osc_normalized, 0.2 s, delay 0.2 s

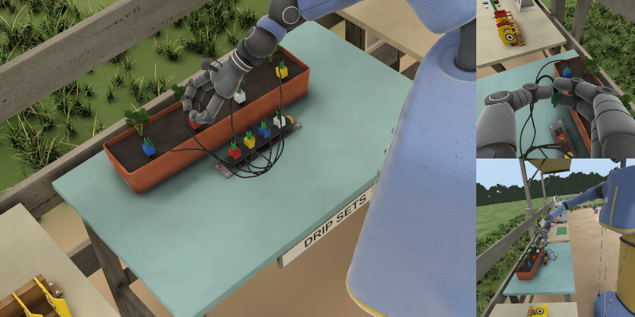R 797 -189 251, 50 56 -66, 73 -68 -2, 2, tips 0 -15 158, 15 6 160, -15 14 161. Base. Camera -218 844 1622, 44 -52 -73, -82 -56 -10

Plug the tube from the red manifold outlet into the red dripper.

[0.039, -0.075, -0.013, 0.086, -0.164, -0.281, 1.00, 0.000, 0.000, 0.000, 0.000, 0.000, 0.000, 0.000, 0.000, 0.000, 0.000, 0.000, 0.000]
